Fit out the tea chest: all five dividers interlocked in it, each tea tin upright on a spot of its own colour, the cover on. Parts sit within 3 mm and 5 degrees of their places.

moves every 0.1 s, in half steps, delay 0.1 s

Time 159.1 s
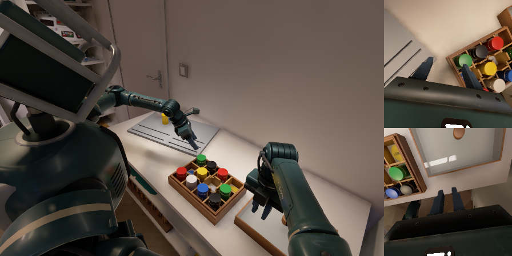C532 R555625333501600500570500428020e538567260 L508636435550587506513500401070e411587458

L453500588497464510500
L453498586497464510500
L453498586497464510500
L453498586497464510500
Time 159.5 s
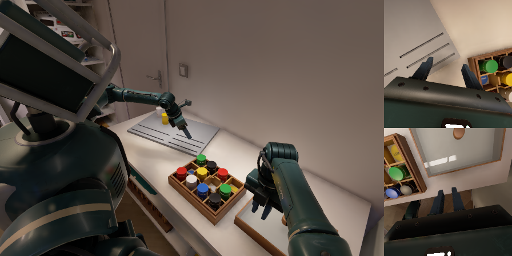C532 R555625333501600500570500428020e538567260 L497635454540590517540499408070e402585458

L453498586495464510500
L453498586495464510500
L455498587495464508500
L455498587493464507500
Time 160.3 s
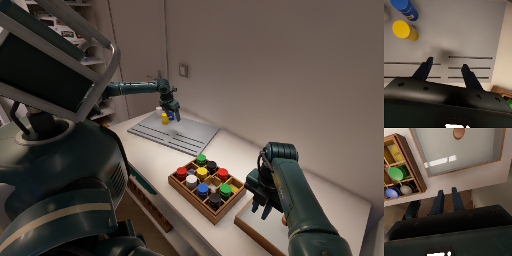C532 R555625333501600500570500428020e538567260 L475635496515596523584500446070e396582458

L455500587492466505500e518498503
L453502586492466503500
L453508586494472503500
L457516583496480502500
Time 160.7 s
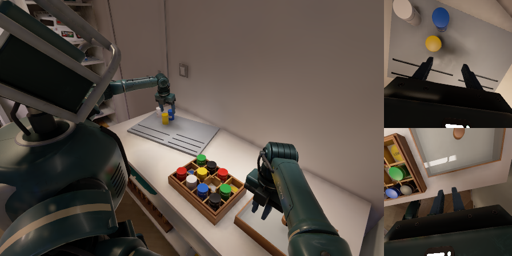C532 R555625333501600500570500428020e538567260 L466636513508598520594500465070e401583458

L469524562498488502500
L481526535
L493518515502500500500
hold
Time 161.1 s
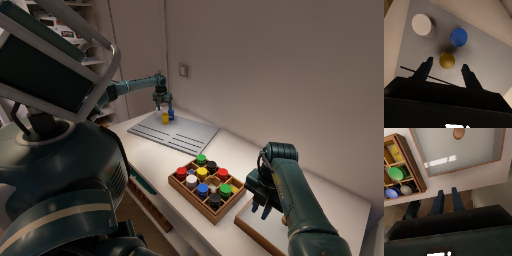C532 R555625333501600500570500428020e538567260 L461640522506598519595500470070e405584458

hold
hold
L500514500
L500528498
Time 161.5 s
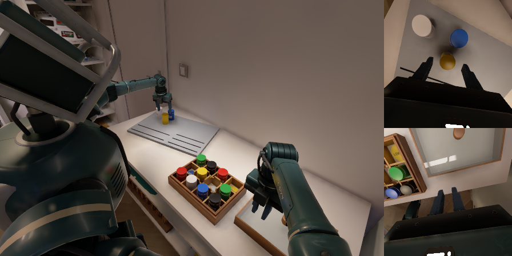C532 R555625333501600500570500428020e538567260 L461642522506598520595500470070e404585458

L502534498
L502534500500500500460
L500528500500500500460
L500518500500500500460
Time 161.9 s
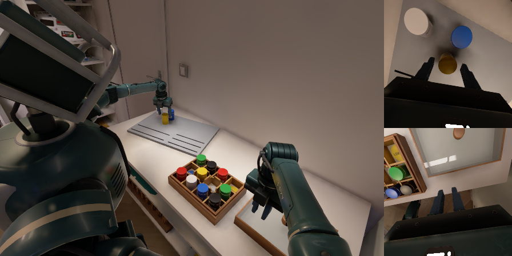C532 R555625333501600500570500428020e538567260 L461649522506598520595500470055e405587458

L500508500500500500460
L500502500500500500460
L498502500500500500490
L498502500500500500490
L500502500500500500490
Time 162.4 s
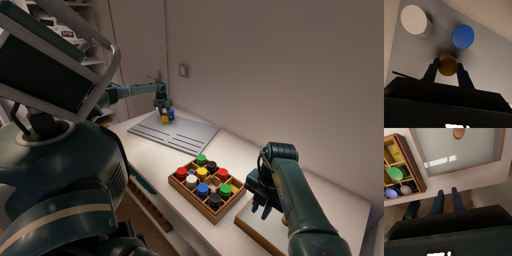C532 R555625333501600500570500428020e538567260 L461649522506598520595500470043e405587458

hold
L500502500
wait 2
L505484490
L512466479
L530456454500498500500
L546460430
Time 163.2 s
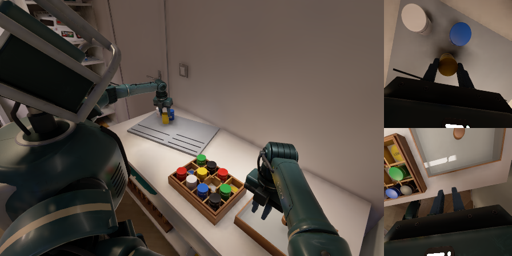C532 R555625333501600500570500428020e538567260 L465644516506598520596500470043e403586458

L555468416500496500500e500488502
L555476412500496500500e508488503
L558480408500496500500
L558482410498494500500
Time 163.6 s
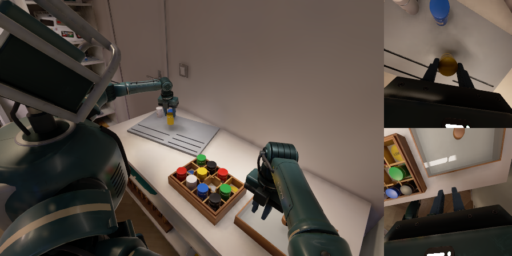C532 R555625333501600500570500428020e538567260 L477638497506598521596500473043e404584458

L558484410498494500500
L558484410500494500500
L558484410500494500500
L560484411498494500500e558498497
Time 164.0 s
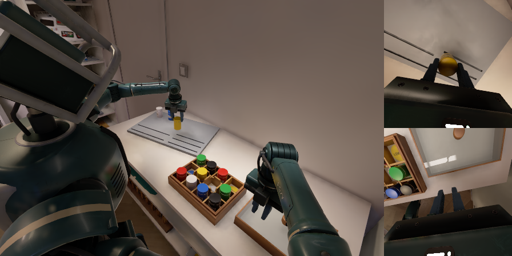C532 R555625333501600500570500428020e538567260 L488635479505598521597500477043e412585458

L560484411500494502500e559492495
L558484410500494500500e563498491
L558484410500494500500e565500487
L557484412498494500500
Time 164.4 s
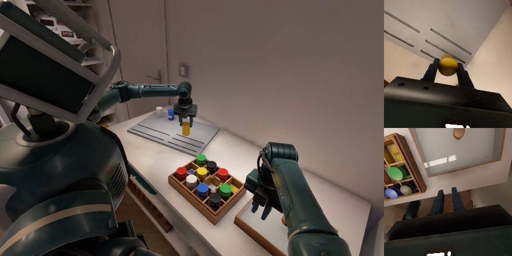C532 R555625333501600500570500428020e538567260 L501631459504598520598500482043e427584456

L558484410498494500500
L558484410500494500500
L558484410500494500500
L558484410500494500500
